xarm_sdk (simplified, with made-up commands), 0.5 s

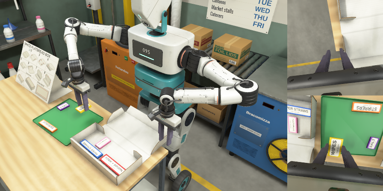R 439 -214 927, 0 -1 -100, 1 -100 1, 48. L 332 281 922, 0 0 -100, -2 -100 0, 35. Base. Camera 988 764 1784, -59 -55 -59, -68 74 -2
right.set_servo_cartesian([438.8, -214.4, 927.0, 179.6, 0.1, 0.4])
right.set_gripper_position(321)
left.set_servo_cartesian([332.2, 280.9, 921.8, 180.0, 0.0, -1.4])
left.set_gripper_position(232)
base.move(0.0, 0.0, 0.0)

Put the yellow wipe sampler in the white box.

right.set_servo_cartesian([463.8, -80.3, 930.7, 179.6, -0.1, 0.0])
right.set_gripper_position(263)
left.set_servo_cartesian([332.4, 281.3, 921.5, 179.9, 0.0, -1.4])
base.move(0.1, 0.0, 0.0)
